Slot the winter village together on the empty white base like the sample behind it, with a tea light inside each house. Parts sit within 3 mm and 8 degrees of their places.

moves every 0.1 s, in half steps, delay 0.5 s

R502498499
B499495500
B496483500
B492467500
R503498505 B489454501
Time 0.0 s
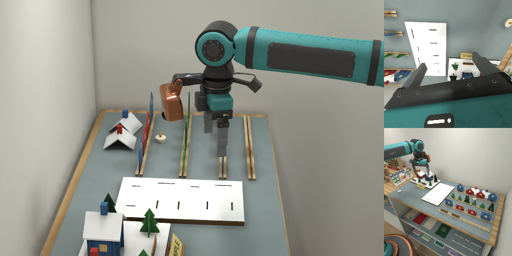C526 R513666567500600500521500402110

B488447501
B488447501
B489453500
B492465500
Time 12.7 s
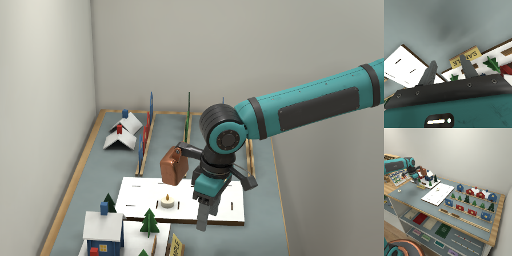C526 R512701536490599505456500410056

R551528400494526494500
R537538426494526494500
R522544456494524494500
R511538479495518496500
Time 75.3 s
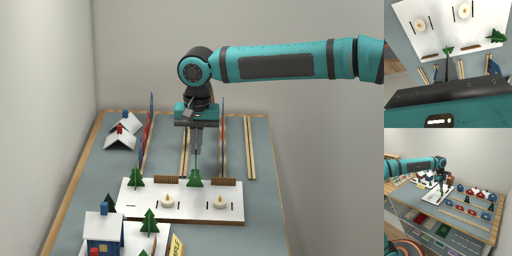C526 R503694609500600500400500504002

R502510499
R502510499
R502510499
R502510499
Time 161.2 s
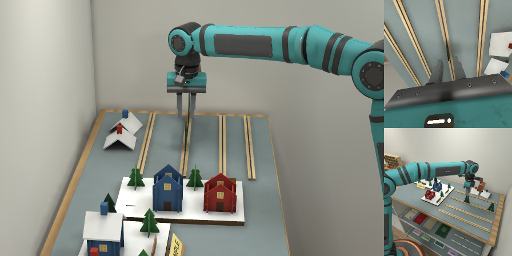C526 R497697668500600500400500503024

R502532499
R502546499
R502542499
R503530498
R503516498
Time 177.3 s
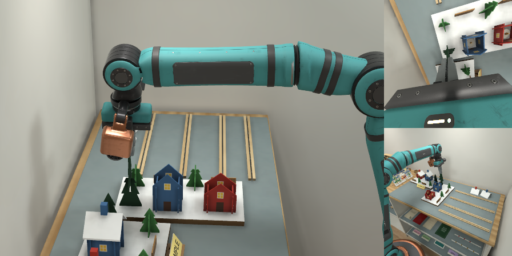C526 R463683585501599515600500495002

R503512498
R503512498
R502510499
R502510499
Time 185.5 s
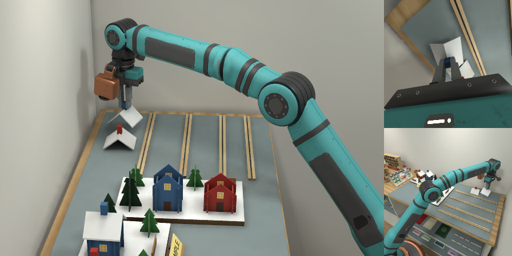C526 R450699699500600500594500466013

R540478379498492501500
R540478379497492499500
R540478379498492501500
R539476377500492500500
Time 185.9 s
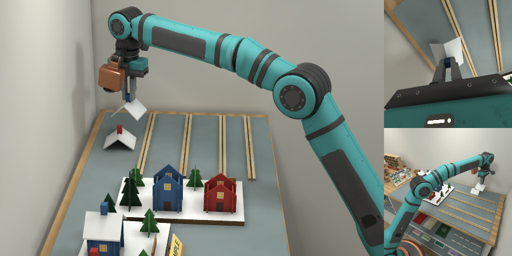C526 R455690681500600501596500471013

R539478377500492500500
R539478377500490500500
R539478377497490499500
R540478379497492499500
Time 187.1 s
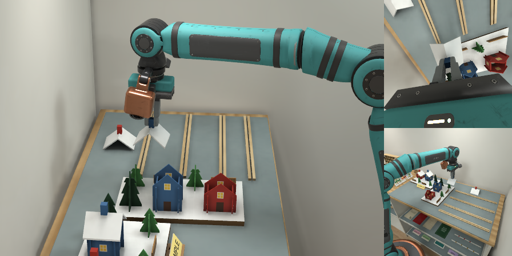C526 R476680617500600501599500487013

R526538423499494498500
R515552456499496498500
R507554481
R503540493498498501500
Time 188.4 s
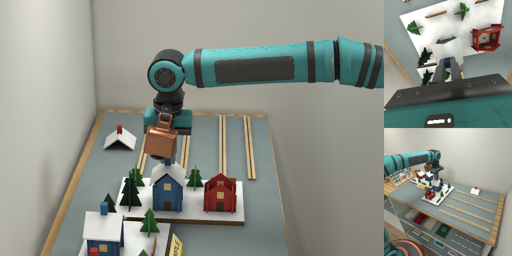C526 R486688586500600500600500496013

R502508499
hold
hold
R502498499
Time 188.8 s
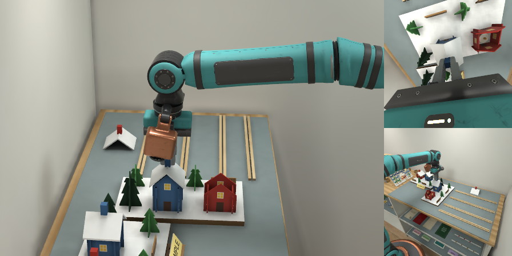C526 R486690586500600500600500496013

hold
hold
hold
hold
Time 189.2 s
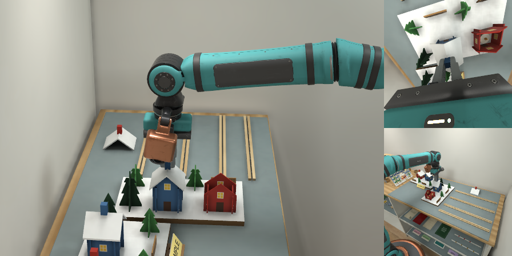C526 R486691586500600499600500496013

hold
R502498499500500500517
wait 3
R503494501
R503474501
R501450502
R491432524
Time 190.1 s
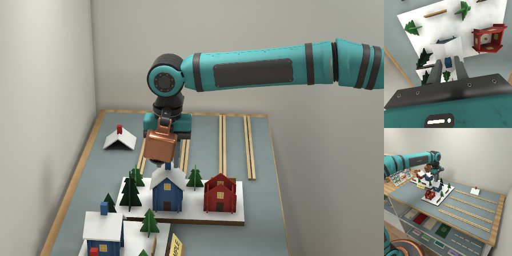C526 R486691586500600499600500496030

R479428553
R465454588
R457484609501500502508
R453510618
R451520622503498501500
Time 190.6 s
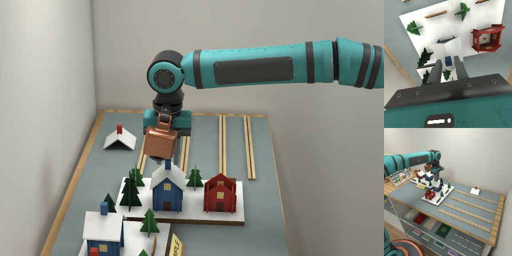C526 R486686586500600499600500496030

R450524620
R450524620
R451524619
R451524619
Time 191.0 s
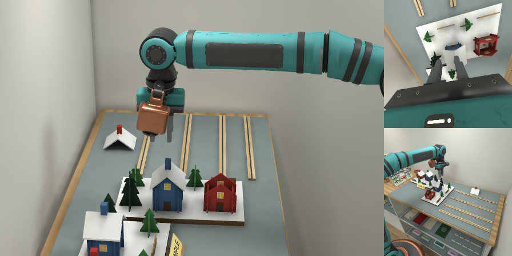C526 R479680601500600499600500496038

R451524619
R451524619
R451524619
R451524619500498500500
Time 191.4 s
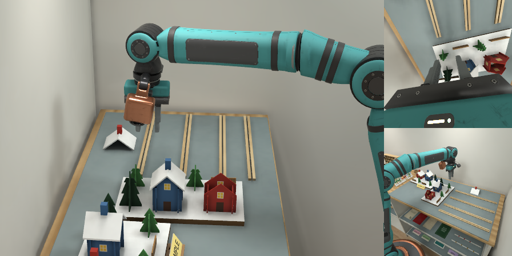C526 R470684623500600500600500497038

R451526619
R454530615
R459538601
R468546581
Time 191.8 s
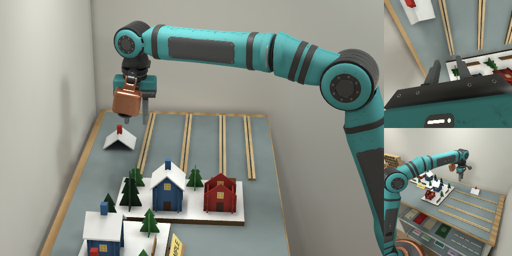C526 R460689644500600500600500497038

R479550553
R490546530
R499530510
hold
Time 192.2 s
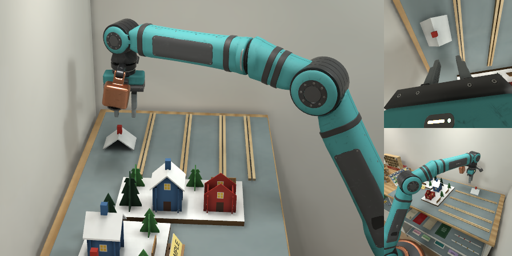C526 R451694665500600499600500497038

hold
hold
hold
R501512497
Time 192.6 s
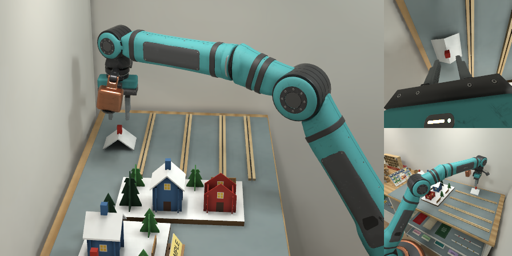C526 R447703674500600499600500497038

R501526497
R502534499
R502532499
R502522499
R502512499
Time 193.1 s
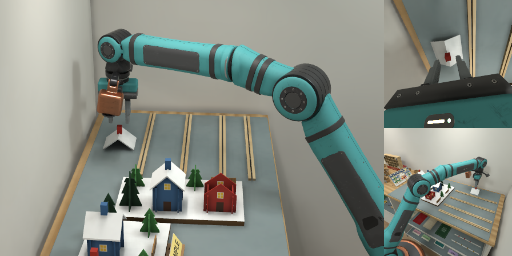C526 R447704674500600500600500497038

R503504498
hold
hold
R502496499501500502469
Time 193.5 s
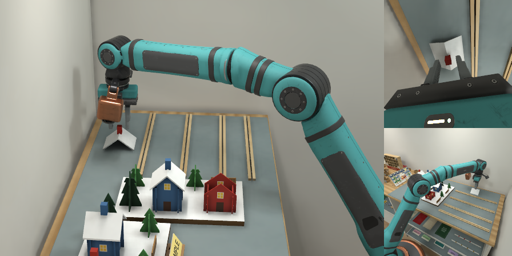C526 R447710674500600500600500497038

hold
hold
hold
R502490499
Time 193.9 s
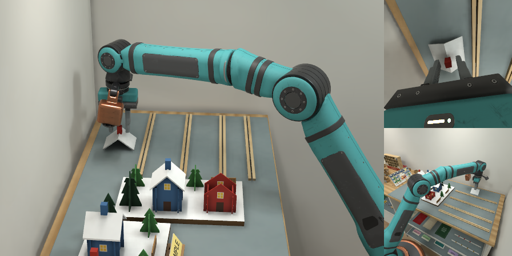C526 R447711674500600500600500497038

R502460499
R504426495
R520402476
R537398454
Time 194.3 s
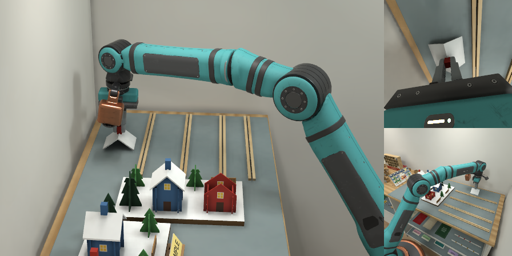C526 R447711674500600500600500497013

R560416426
R573436408
R581458399499502498500
R583466395
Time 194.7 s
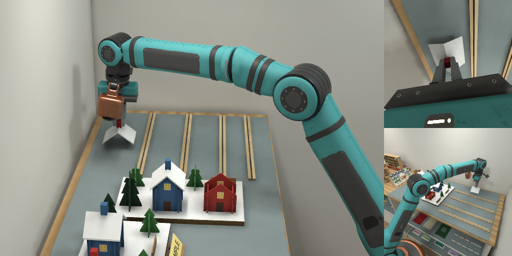C526 R448702673500600500600500497013

R585472394
R588472394
R587472393
R587472393
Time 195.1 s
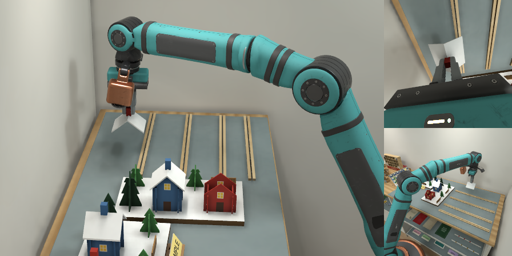C526 R459690659499600500600501497013

R585472394
R585472394
R585472394
R585472394
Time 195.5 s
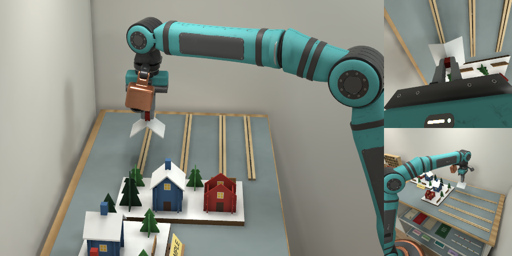C526 R474686641500600500600500497013

R585472394
R585472394
R585478391500502500500
R587488393
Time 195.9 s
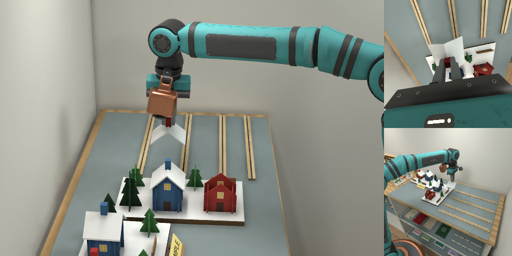C526 R489681623500600500600500497013

R582512397
R574538407
R554564431
R533578458
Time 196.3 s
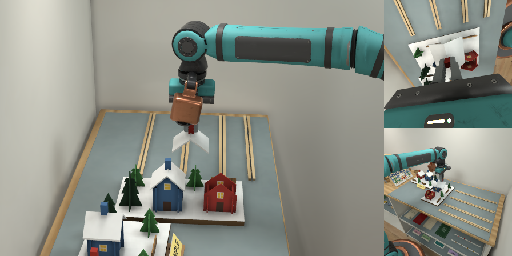C526 R504677604500600500600500496013

R516574483
R506560494
R503534498
R502514499
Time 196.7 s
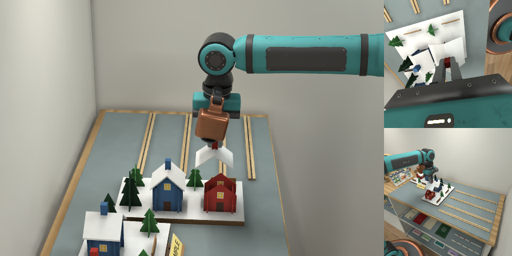C526 R517682588500600501600500496013

hold
hold
hold
hold
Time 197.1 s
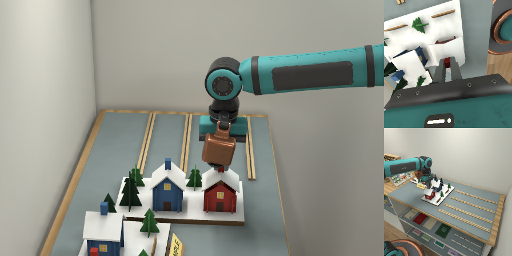C526 R518694586500600500600500496013

R503498501
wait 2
R502500499
R502504499
R503506501
R503508501
R503508501
R502508499
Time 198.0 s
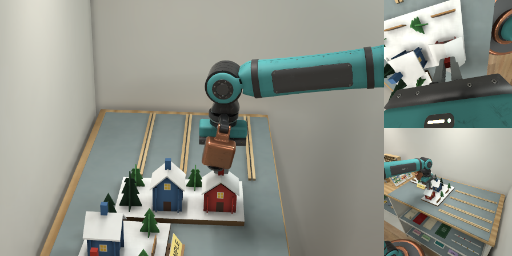C526 R518695586500600500600500496013

R500506500
hold
hold
R502500499500500500517
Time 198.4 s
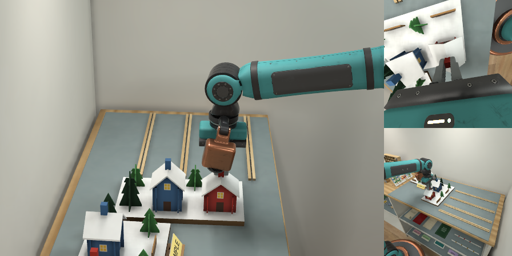C526 R519696586500600500600500496013

hold
hold
hold
R503494501
R503476501
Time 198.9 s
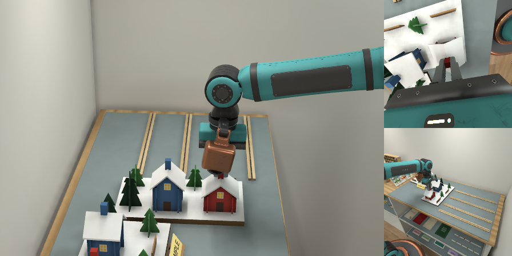C526 R518697586500600500600500496013

R502456499
R506440499
R512434497
R523438495
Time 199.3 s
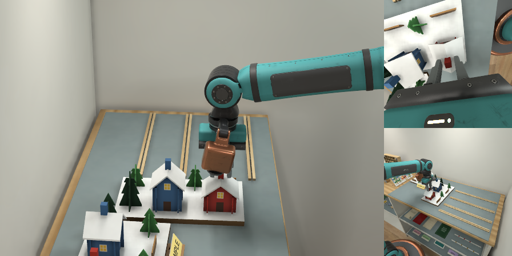C526 R518697586500600500600500496030

R534444493500500500540
R546454491500500500540
R556458489500500500540
R570466488500500500531
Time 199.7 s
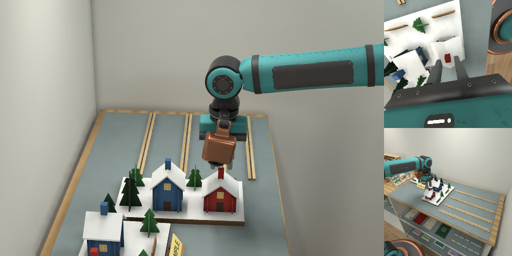C526 R519689586500600500600500496030

R582470485
R597476482
R608480481
R620484478
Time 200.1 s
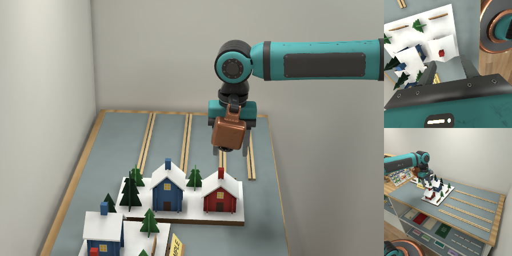C526 R526680585500600500600500496073

R623490478
R590494482
hold
R511500498
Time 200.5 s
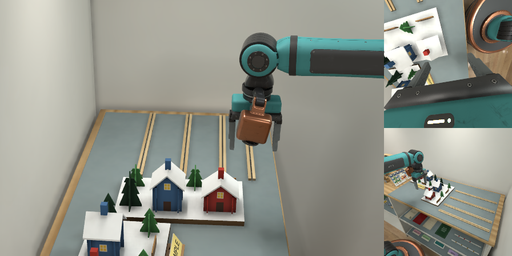C526 R541676582500600500600500496090

hold
hold
hold
hold
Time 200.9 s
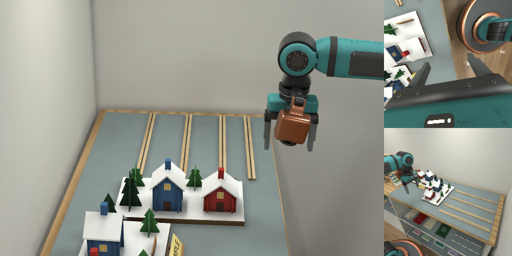C526 R558675579500600500600500496090

hold
hold
hold
hold
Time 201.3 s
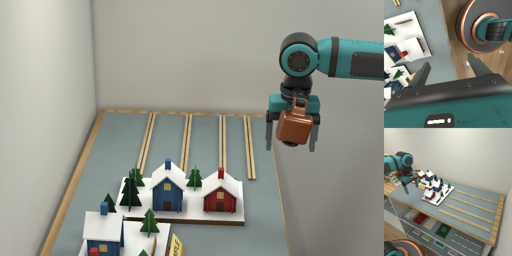C526 R558675579500600500600500496090

hold
hold
hold
hold
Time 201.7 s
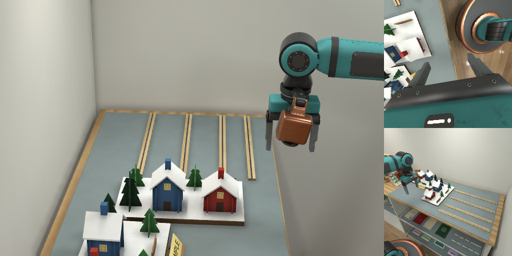C526 R558675579500600500600500496090

hold
hold
hold
hold
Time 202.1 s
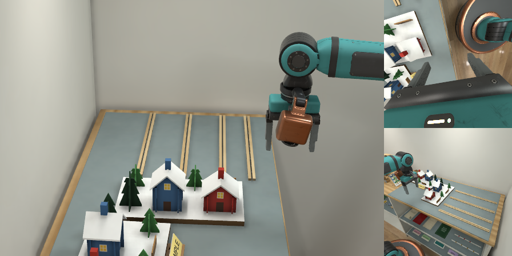C526 R558675579500600500600500496090

done
